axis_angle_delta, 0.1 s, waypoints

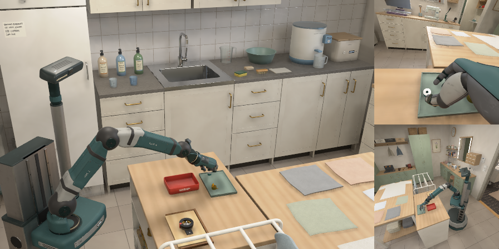R 497 562 46, -13 51 -85, 97 25 -1, 18, tips 15 24 125, 15 70 126, 6 43 74. Base. Camera 1115 -1051 1104, -38 82 -42, 91 42 0

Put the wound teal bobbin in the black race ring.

position: -0.4 1.3 -2.3; rotation: -0.07 0.13 0.99 0.8; gripper: 1.8; thumb: 0.0 -0.1 0.0; index: 0.0 0.0 0.0; middle: 0.0 0.0 -0.1
base: -0.1 0.0 0.0
